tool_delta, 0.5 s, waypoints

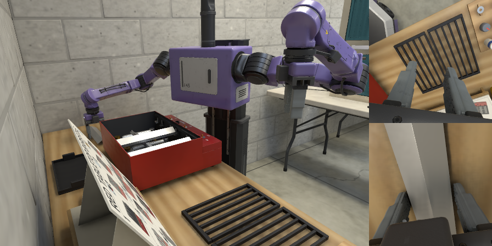R -502 490 1262, 0 100 0, -84 0 -54, 66. L 268 189 604, -1 100 0, -8 0 -100, 40. Base. Camera 505, -1 33 94, 100 4 0

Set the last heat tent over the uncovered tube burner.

R501501500500500500486 L500500500
